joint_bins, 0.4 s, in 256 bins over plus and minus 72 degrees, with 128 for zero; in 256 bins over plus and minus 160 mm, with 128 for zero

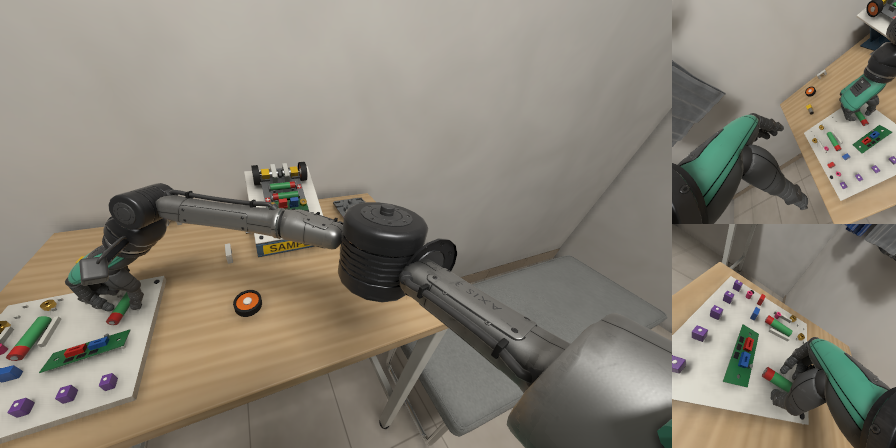R joints 92 -5 -85 57 92 -55 -20, 535 215 881, 0 1 -100, 21 98 1, 16, tips 15 25 124, 15 68 125, 6 44 74, -10 40 66, -21 39 60. L joints 38 79 11 115 81 -96 22, 445 396 1104, 0 0 -100, -100 0 0, 96, tips 15 12 123, 21 -106 124, 4 -106 125, -12 -107 122, -28 -104 102. Torso joints 202. Base. Head -20 26. Camera 165 -32 1266, 75 -31 -58, -34 -94 6

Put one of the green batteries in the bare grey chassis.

128 128 128 128 128 128 128 19 128 133 128 128 123 128 128 128 128 128 128 128 128 128 128 128 128 128 128 128 128 128 255 128 128 128 128 128 128 128 128 128 128 128 128 128 128 128 128 128 128 128 128 128
